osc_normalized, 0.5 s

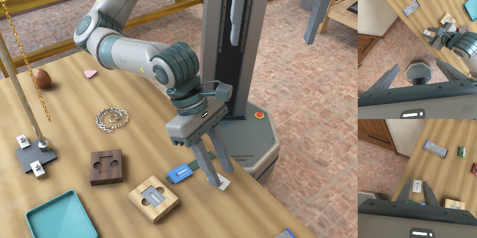R 722 -148 29, 33 37 -87, 74 -67 0, 37. L 599 -63 290, 0 0 -100, 0 -100 0, 128. Camera 1134 -248 616, -70 2 -71, 2 100 0

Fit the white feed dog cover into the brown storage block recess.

[0.006, -0.004, -0.060, 0.000, 0.000, 0.000, 0.42, 0.000, 0.000, 0.000, 0.000, 0.000, 0.000, -1.00]
